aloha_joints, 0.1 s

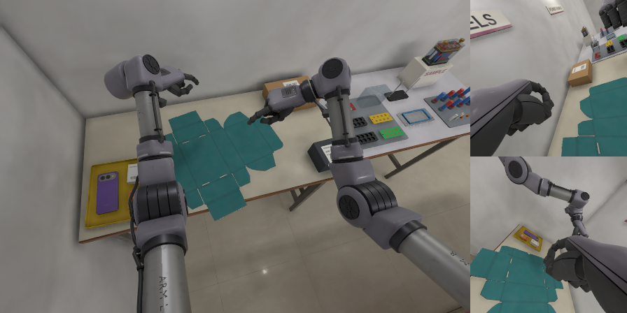R joints 52 -13 65 43 -101 -63, 625 6 1090, 1 26 -97, 3 97 26, 0, tips 33 78 95, 26 110 121, 5 40 64, -11 37 59, -27 36 54. L joints 58 12 53 44 -73 -46, 751 276 1092, 20 -17 -96, -74 62 -26, 0, tips 32 -78 95, 26 -110 121, 5 -40 64, -11 -38 59, -27 -36 54. Torso joints 541. Base. Camera 213 181 1634, 47 -9 -88, -10 -99 5
[1.005, 0.201, 0.918, 0.767, -1.281, -0.804, 0.00, 0.032, -0.078, 0.095, 0.026, -0.110, 0.121, 0.005, -0.040, 0.064, -0.011, -0.038, 0.059, -0.027, -0.036, 0.054, 0.904, -0.228, 1.138, 0.759, -1.759, -1.104, 0.00, 0.033, 0.078, 0.095, 0.026, 0.110, 0.121, 0.005, 0.040, 0.064, -0.011, 0.037, 0.059, -0.027, 0.036, 0.054, 0.541, 0.000, 0.000, 0.000]

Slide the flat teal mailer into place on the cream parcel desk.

[1.005, 0.201, 0.918, 0.767, -1.282, -0.803, 0.00, 0.032, -0.078, 0.095, 0.026, -0.110, 0.121, 0.005, -0.040, 0.064, -0.011, -0.038, 0.059, -0.027, -0.036, 0.054, 0.905, -0.228, 1.140, 0.760, -1.761, -1.101, 0.00, 0.033, 0.078, 0.095, 0.026, 0.110, 0.121, 0.005, 0.040, 0.064, -0.011, 0.037, 0.059, -0.027, 0.036, 0.054, 0.514, 0.000, 0.000, 0.000]
